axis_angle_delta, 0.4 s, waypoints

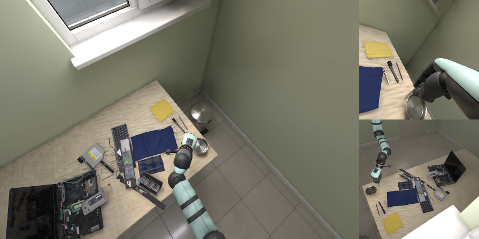R 383 -186 946, 7 -10 -99, 57 -81 12, 0, tips 15 39 124, 21 53 126, 5 53 125, -12 43 55, -28 40 51. Base. Camera 246 -34 1777, 30 -22 -93, -59 -81 0

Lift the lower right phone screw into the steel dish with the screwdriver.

position: -3.3 -6.2 -2.0; rotation: -0.88 0.38 -0.28 0.2; gripper: 0.0; thumb: 0.3 1.8 -0.7; index: -0.1 -1.2 -0.5; middle: 0.0 -0.6 -0.2; ring: 0.0 -0.1 0.1; little: 0.0 0.0 0.0
base: 0.0 0.0 0.0
